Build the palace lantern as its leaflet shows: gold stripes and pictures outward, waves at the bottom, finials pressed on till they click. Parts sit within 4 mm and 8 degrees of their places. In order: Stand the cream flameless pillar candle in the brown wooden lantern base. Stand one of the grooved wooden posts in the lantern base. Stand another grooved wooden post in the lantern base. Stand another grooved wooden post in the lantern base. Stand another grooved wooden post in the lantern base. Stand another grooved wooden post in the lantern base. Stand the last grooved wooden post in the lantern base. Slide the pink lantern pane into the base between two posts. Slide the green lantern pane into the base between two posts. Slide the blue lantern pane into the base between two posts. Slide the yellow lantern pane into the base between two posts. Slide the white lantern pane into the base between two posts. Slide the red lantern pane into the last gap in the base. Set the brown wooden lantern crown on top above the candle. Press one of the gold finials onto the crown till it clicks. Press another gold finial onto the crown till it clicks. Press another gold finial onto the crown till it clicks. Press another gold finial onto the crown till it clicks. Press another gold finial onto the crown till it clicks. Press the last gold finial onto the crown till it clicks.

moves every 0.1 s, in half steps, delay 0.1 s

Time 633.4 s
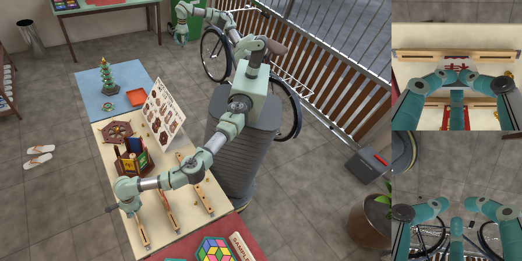C549 R494714634500600500481500598024t500480647i517510647m483510647e564667631 L449775356500600500414500552006t500512647i507497648m489494647e517701372

Lt500480488i476513480m526515481
Lt500475483i470516472m532518472
Lt500477485i471515474m531518473
L503490501500502500500
L503464501m530517475
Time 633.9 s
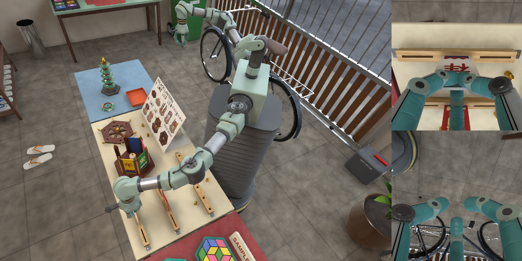C549 R494714634500600500481500598024t500480647i517510647m483510647e564666631 L449775356500600500414500552000t500507645i505499645m491495646e517701372

L503432501500506500500
L500400506499512503500
L499384515500520500500
L495378527500524500500
L491380540500526500500
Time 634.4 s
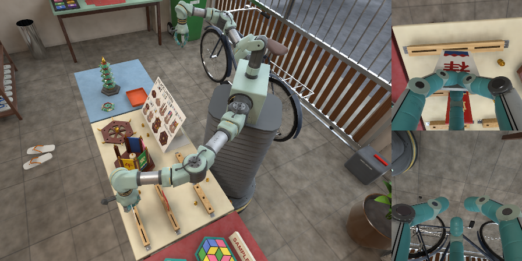C549 R494714634500600500481500598024t500480647i517510647m483510647e564666631 L448757358500600500420500559000t500507645i505499645m491495646e519696370

L485386552500526500500
L481390563500526500500
L478398572499526498500
L477406581499526498500
L473414589500526500500
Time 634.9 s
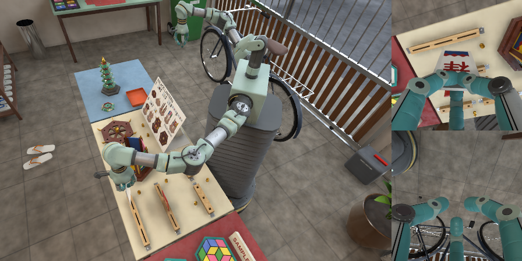C549 R494714634500600500481500598024t500480647i517510647m483510647e564666631 L445735369500600500432500573000t500507645i505499645m491495646e515687373

L472422596500526500500
L469430601500526500500
L468436604500526500500
L467444606500526500500
L466450609500526500500
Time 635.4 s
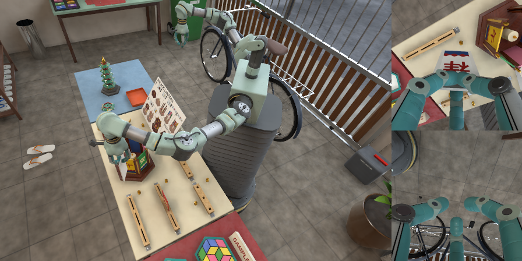C549 R494714635500600500481500598024t500480647i517510647m483510647e564666631 L437717393500600500450500587000t500507645i505499645m491495646e506677382

L465458613500524500500
L466462615500524500500
L464470616500526500500
L464478616500526500500
L462490616501526502500
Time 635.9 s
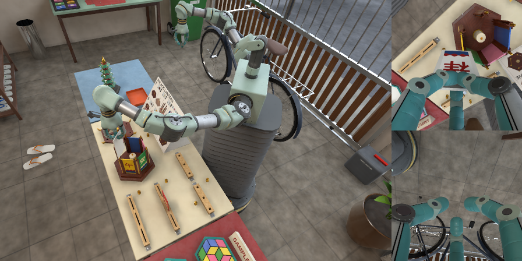C549 R494714635500600500481500598024t500480647i517510647m483510647e564666631 L428708418500600499468501595000t500507645i505499645m491495646e495670399

L464500616501526502500
L466514609501526502500
L471526598500526500500
L477536575500526500500
L487542550500526500500
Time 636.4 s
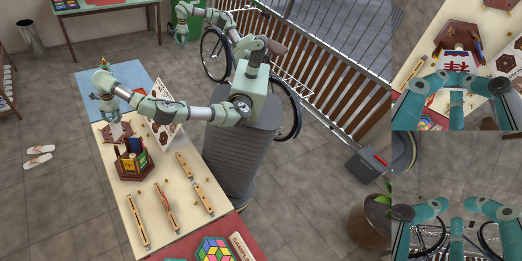C549 R494714635500600500481500598024t500480647i517510647m483510647e564666631 L420711443500600499488501599000t500507645i505499645m491495646e486669419

L495546526503522501500
L500546511503518501500
L503532501
R503496497
hold
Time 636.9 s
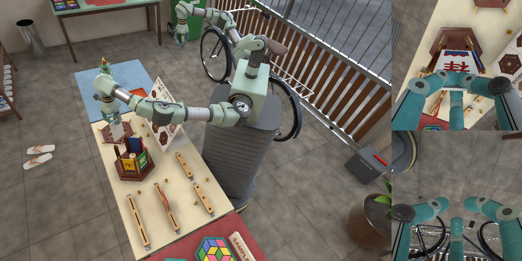C549 R494714635500600500481500598024t500480647i517510647m483510647e564666631 L418721449500600500502500600000t500507645i505499645m491495646e483674423

L504498500
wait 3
L503498497
L505498496
L505498496
hold
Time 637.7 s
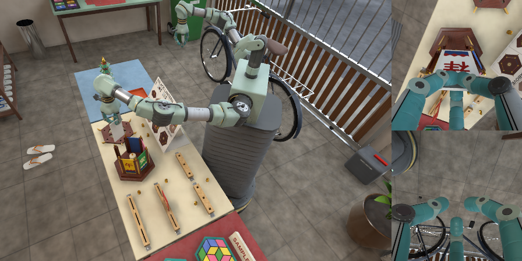C549 R494714635500600500481500598024t500480647i517510647m483510647e564666631 L418721449500600500502500600000t500507645i505499645m491495646e483675422

hold
L503512497500496500500
L502524495500492500500
L502536495500492500500
L503536497
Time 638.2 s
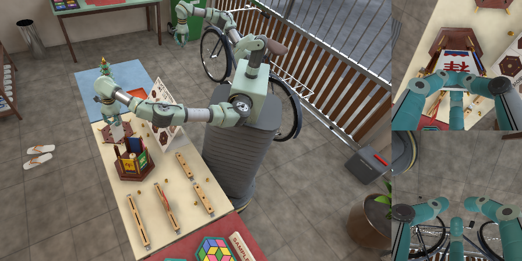C549 R494714635500600500481500598024t500480647i517510647m483510647e564666631 L418724448500600500500500600000t500507645i505499645m491495646e483676422

L503536497
L504528499
L504518499
hold
hold
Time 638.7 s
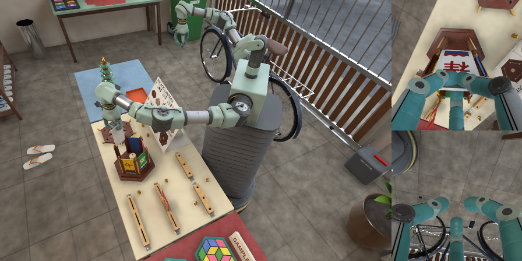C549 R494714635500600500481500598024t500480647i517510647m483510647e564666631 L418731448500600500498500600000t500507645i505499645m491495646e483681420

hold
L504522500498500501500
L503550501497500499500
L503584501
L502600499e490570508
L502606499
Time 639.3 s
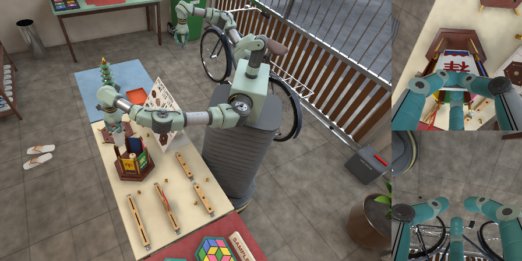C549 R494714635500600500481500598024t500480647i517510647m483510647e564666631 L418739448500600499498501600000t500507645i505499645m491495646e482685420

L504602499
L504582499
L504564499
L504542499
L504526499
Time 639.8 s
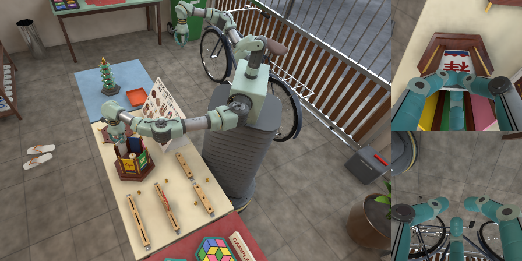C549 R494714635500600500481500598024t500480647i517510647m483510647e564667631 L418760448501600499498501600000t500507645i505499645m491495646e482699419

L504510499
hold
hold
Lt500483489i478512482m524514482
L502496499t500494497i492504495m509505495
Lt500501500i501500500m499500500
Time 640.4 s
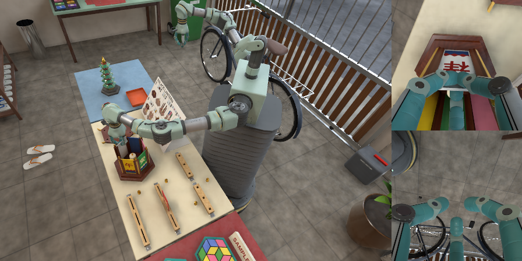C549 R494714635500600500481500598024t500480647i517510647m483510647e564667631 L418764448500600499498501600000t500507645i506498645m491494646e482701419

Lt500502500i502499500m498499500
Lt500503500i502499500m498499500
Lt500504499i503498499m497499499
Lt500507500i508494500m494497499
Lt500507501i508494501m494497500
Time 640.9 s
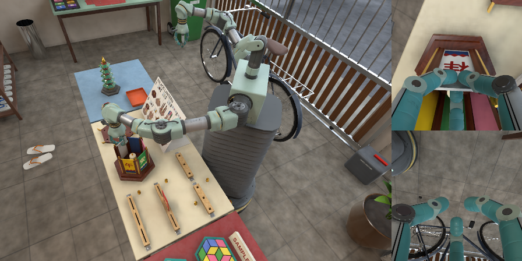C549 R494714635500600500481500598024t500480647i517510647m483510647e564667631 L418764448500600499498501600008t500512645i509497645m488493646e482701419

Lm497498501
L504490499t500503501i503497501
L504464499
L504430499t500506501i505496501m496498500
L504400500t500507501i506497501m495497500
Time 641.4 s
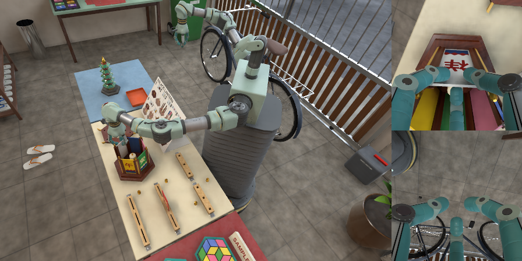C549 R494714635500600500481500598024t500480647i517510647m483510647e564667631 L418760448500600499498501600022t500519646i516491646m484490647e482700419

L504384500i505497500
L504382500
L504394500
L504422499
L504450499
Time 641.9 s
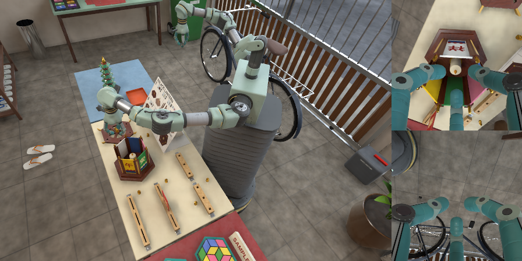C549 R494714635500600500481500598024t500480647i517510647m483510647e564667631 L418736449500600499498501600034t500525647i522487647m479487647e482685420

L504474499
hold
hold
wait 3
B500500504
B500499511
